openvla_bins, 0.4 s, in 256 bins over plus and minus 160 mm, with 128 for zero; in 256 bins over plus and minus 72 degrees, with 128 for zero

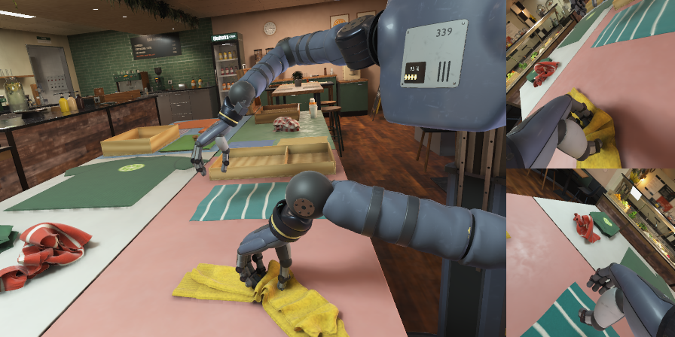R -111 3 952, 10 95 28, -98 14 -13, 40, tips 15 19 124, 21 75 125, 4 74 125, -12 75 121, -28 77 109. L 31 210 646, 9 95 29, 78 11 -62, 30, tips 14 -21 125, 21 -64 126, 4 -66 125, -13 -62 122, -28 -62 109. Base. Camera 1203, -10 -95 -28

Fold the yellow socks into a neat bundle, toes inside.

128 128 128 128 128 128 107 128 128 128 128 128 128 128 128 128 128 128 128 128 128 128 128 127 127 128 128 128 32 128 122 128 128 135 128 128 133 129 128 134 128 128 134 128 128 128 128
